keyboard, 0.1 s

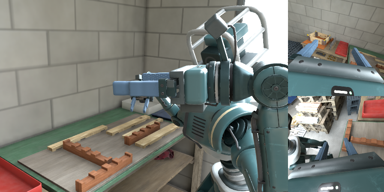R -13 373 1153, -18 55 -81, -98 0 22, 51. L -9 91 426, -93 12 35, 36 5 93, 110. Base. Camera 637, 1 26 97, 100 -4 0

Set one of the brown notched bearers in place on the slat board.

R> d2 f13 w21 i2 e1
